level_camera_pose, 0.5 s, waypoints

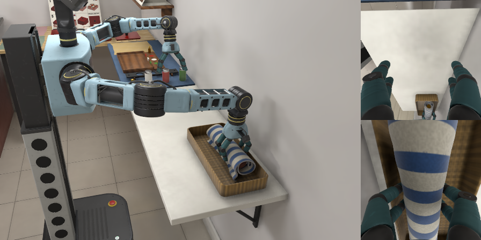R 197 681 938, 0 100 0, -96 0 -29, 48, tips 19 -30 130, 19 35 131, -19 35 131, -19 -30 131. L -34 578 1503, 7 97 -25, 96 0 27, 112, tips 19 66 131, 19 -66 131, -19 -66 131, -19 66 131. Base. Camera 730, 1 50 87, 100 -1 0
R549670485500600500404500471048t500500500i500500500m500500500r500500500 L491645626507597475596500527112t500500500i500500500m500500500r500500500 B500500500

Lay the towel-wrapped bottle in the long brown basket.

R541676482500600500404500471034t500514497i500475495m500475494r500521494 L491644626m500499500
